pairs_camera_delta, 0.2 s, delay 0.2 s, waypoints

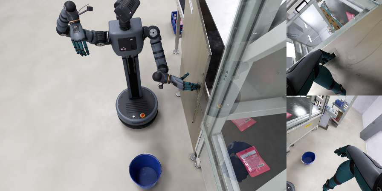R -323 -283 1389, 17 52 83, 15 82 -55, 96, tips 15 -12 123, 21 106 124, 4 106 125, -13 107 122, -28 104 102. L 307 -91 1532, 92 -32 23, -39 -77 50, 96, tips 15 12 123, 21 -102 125, 4 -102 126, -12 -102 123, -28 -104 102. Camera 2360, -5 -56 -83

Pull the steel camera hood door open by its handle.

R: position x=+0 y=-1 z=+0 rotation rx=-0.1 ry=-0.2 rz=+0.7 | L: position x=-27 y=-3 z=+4 rotation rx=+0.0 ry=-0.4 rz=+0.3 grip=-14 thumb thumb_x=+0 thumb_y=+0 thumb_z=+0 index index_x=-1 index_y=+14 index_z=+3 middle middle_x=+0 middle_y=+14 middle_z=+1 ring ring_x=+0 ring_y=+1 ring_z=+0
